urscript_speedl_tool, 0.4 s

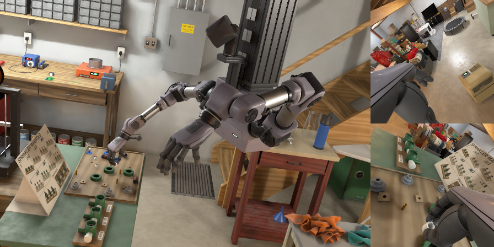R -214 1053 2008, 0 100 0, -63 0 -78, 11, tips 15 33 124, 22 59 125, 5 59 126, -12 43 55, -28 40 51. L 68 514 1024, 0 100 0, 86 0 51, 96, tips 15 12 123, 26 -105 124, 5 -106 125, -16 -106 122, -40 -102 103. Base. Camera 1148, 6 36 93, 99 -16 0

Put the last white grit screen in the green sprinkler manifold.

speedl(in_tool([0.121, 0.217, -0.025, 0.00, 0.00, 0.00]), a=5) # right
rq_move(255) # right
set_thumb([0.000, 0.000, 0.000]) # right
set_index([0.000, 0.000, 0.000]) # right
set_middle([0.000, 0.000, 0.000]) # right
set_ring([0.000, 0.000, 0.000]) # right
set_little([0.000, 0.000, 0.000]) # right
speedl(in_tool([0.000, 0.000, 0.000, 0.00, 0.00, 0.00]), a=5) # left
rq_move(0) # left
set_thumb([0.000, 0.000, 0.000]) # left
set_index([0.000, 0.000, 0.000]) # left
set_middle([0.000, 0.000, 0.000]) # left
set_ring([0.000, 0.000, 0.000]) # left
set_little([0.000, 0.000, 0.000]) # left
set_base([0.000, 0.000, 0.000])
